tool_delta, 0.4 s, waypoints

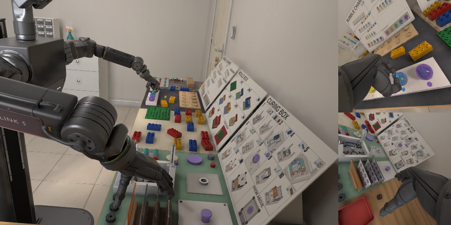R -29 348 420, 0 100 0, 88 0 47, 81, tips 13 -10 103, 18 89 104, 3 90 105, -11 90 102, -24 88 86. L -63 470 1506, 1 100 0, -95 1 -32, 3, tips 15 -27 91, 16 -48 92, 5 -37 56, -9 -35 50, -18 -34 45. Base. Camera 515, 3 36 93, 100 -8 0

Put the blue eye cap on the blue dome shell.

R500500500500500500500t500500500 L500500500500500500504t500503500i499497500m500500500r500500500l500500500 B500500500
